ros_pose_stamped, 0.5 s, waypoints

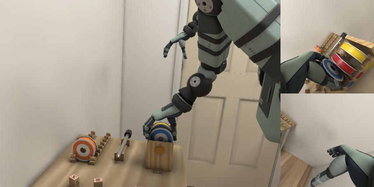R 476 -300 1126, 0 0 -100, 100 0 0, 81, tips 13 -10 103, 18 89 104, 3 90 105, -11 90 102. L 415 107 899, 0 2 -100, -97 -23 0, 72, tips 13 4 105, 18 -80 105, 3 -81 105, -10 -74 102. Base. Camera 277 686 1186, 34 -91 -25, -93 -36 5
right_pose: {position: {x: 0.4755, y: -0.3000, z: 1.1264}, orientation: {x: -0.707, y: -0.707, z: 0.001, w: 0.001}}
right_gripper: {position: 0.0806}
right_thumb: {thumb_x: 0.0125, thumb_y: -0.0103, thumb_z: 0.1033}
right_index: {index_x: 0.0177, index_y: 0.0890, index_z: 0.1043}
right_middle: {middle_x: 0.0033, middle_y: 0.0896, middle_z: 0.1053}
right_ring: {ring_x: -0.0105, ring_y: 0.0899, ring_z: 0.1022}
left_pose: {position: {x: 0.4153, y: 0.1068, z: 0.8991}, orientation: {x: -0.785, y: 0.620, z: 0.006, w: 0.006}}
left_gripper: {position: 0.0721}
left_thumb: {thumb_x: 0.0128, thumb_y: 0.0042, thumb_z: 0.1046}
left_index: {index_x: 0.0175, index_y: -0.0801, index_z: 0.1053}
left_middle: {middle_x: 0.0031, middle_y: -0.0808, middle_z: 0.1049}
left_ring: {ring_x: -0.0102, ring_y: -0.0745, ring_z: 0.1017}
base: {forward: 0.0000, left: 0.0000, turn_left: 0.000}

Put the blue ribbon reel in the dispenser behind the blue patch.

right_pose: {position: {x: 0.4755, y: -0.3008, z: 1.1262}, orientation: {x: -0.707, y: -0.707, z: 0.001, w: 0.000}}
left_pose: {position: {x: 0.4162, y: 0.1062, z: 0.8776}, orientation: {x: -0.785, y: 0.619, z: 0.006, w: 0.006}}
left_gripper: {position: 0.0743}
left_thumb: {thumb_x: 0.0130, thumb_y: 0.0054, thumb_z: 0.1046}
left_index: {index_x: 0.0174, index_y: -0.0810, index_z: 0.1053}
left_middle: {middle_x: 0.0031, middle_y: -0.0817, middle_z: 0.1049}
left_ring: {ring_x: -0.0102, ring_y: -0.0760, ring_z: 0.1017}
base: {forward: 0.0000, left: 0.0002, turn_left: 0.000}
